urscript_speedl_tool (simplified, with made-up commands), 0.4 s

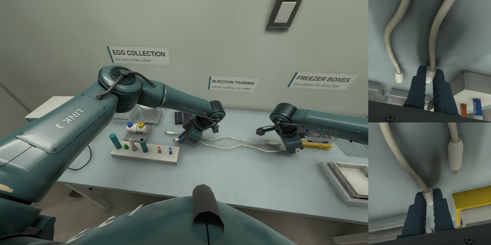R 441 452 313, 55 83 -7, 13 0 99, 12. L -14 457 369, -58 81 6, -11 0 -99, 12. Base. Camera 482, 0 69 72, 100 0 0

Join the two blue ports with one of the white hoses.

right: speedl(in_tool([0.061, -0.010, -0.217, -0.03, 0.53, 0.20]), a=5)
right: rq_move(255)
left: speedl(in_tool([-0.142, 0.018, -0.065, 0.21, 0.00, 0.31]), a=5)
left: rq_move(254)
set_base([0.000, 0.000, 0.000])
